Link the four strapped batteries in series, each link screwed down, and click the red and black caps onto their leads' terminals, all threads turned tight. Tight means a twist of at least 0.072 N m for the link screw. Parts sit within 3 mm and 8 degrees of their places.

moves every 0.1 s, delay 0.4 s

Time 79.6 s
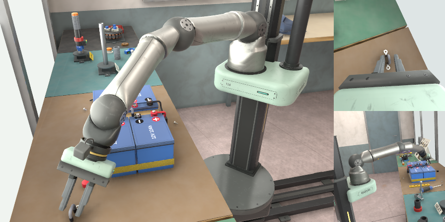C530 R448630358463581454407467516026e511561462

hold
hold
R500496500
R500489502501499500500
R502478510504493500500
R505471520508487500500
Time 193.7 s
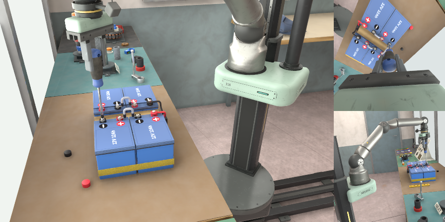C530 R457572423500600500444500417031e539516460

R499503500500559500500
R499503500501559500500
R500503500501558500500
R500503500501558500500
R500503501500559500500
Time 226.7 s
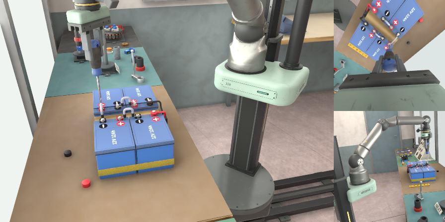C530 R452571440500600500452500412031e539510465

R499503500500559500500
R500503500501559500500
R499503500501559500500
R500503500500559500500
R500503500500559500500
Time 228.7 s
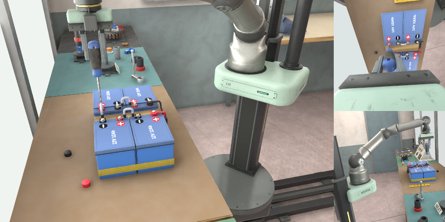C530 R452572441500600499597501522031e541530449

hold
hold
R501499500
R501496500500496499500
R501495500500476499500
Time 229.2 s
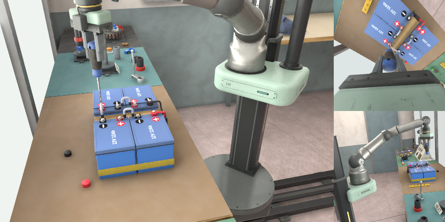C530 R453572440500600500581500441031e541534447

R500497500500454500500
R499499501500444500500e501494503
R499500501500443500500
R499500500500443500500
R499499500500442501500
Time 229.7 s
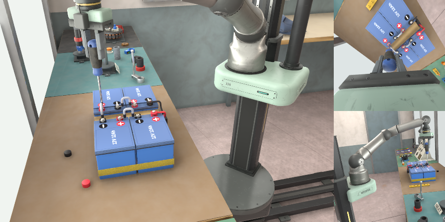C530 R453571440501600500593499463031e541532448

R499500500500442501500
R499500500500443500500
R499499500500443500500e499493505
R499499499500442500500
R500500499500442500500
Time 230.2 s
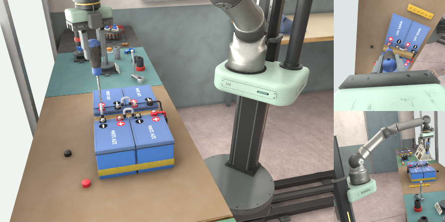C530 R452571441500600500575500567031e541528450

R500500499500443500500
R500500499500443500500
R500500499500442500500
R500500500500442500500
R501499500500443500500
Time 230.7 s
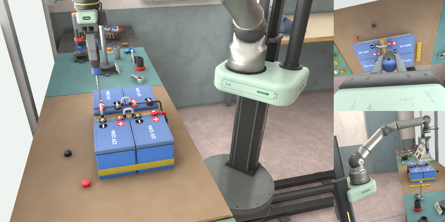C530 R452571440500600500474500597031e541523454

R501499500500443500500e499492507
R501500500500442500500
R500500499500442500500
R501499500500442499500
R501499500500443500500
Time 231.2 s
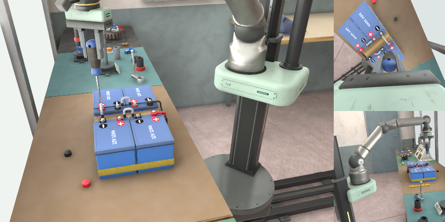C530 R452571440500600500405500531031e541517458

R501501500500447500500
R501503500500467500500
R500506500500493500500
R500505500500523500500
R499503500500546500500
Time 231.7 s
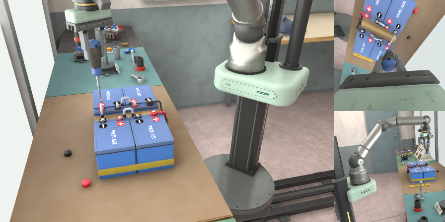C530 R452571440500600500429500429031e540512464

R499503499500556499500
R499503499500558500500e502513486
R499503500500559500500
R500503500501559500500
R500503500501559500500
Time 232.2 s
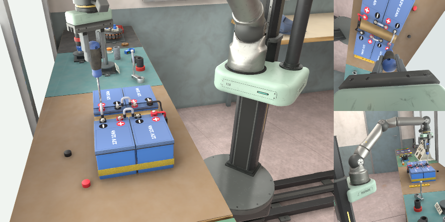C530 R452572440500600500425500434031e540512463

R500503500501559500500
R500503500500559500500
R500503501500559500500
R500503500501558500500
R500503500501558500500
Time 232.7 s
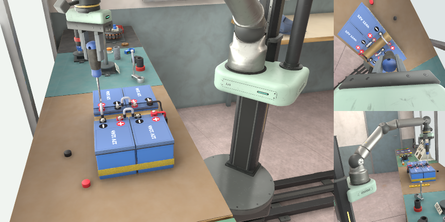C530 R452572440500600500407500537031e541518458

R501503500501559500500e501514490
R501503501500559500500
R501503500501558500500
R501503500501558499500
R501503500501559499500
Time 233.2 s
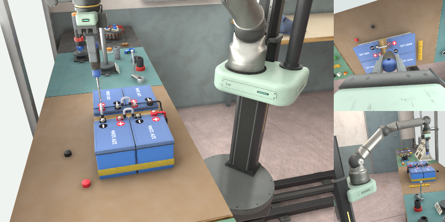C530 R452572440500600500491500600031e541523454

R501503500500559499500
R501503499501559500500e499515492
R501502499501559499500
R501502499500559499500
R501503499500555500500
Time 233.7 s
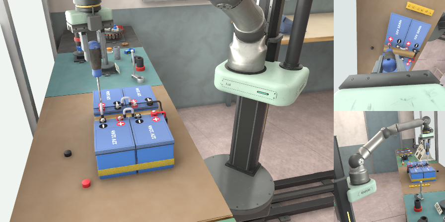C530 R452572441500600499590500543031e541528450

R501502499501534500500
hold
R500502500500503499500
hold
hold
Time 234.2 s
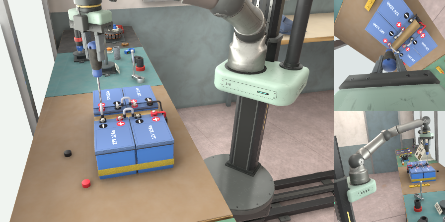C530 R453572440500600500583500445031e541533447

R501499500
R501496500500496500500
R501495500500476500500
R500497500500454499500
R499499501500444500500e499494503
R499500501500442500500
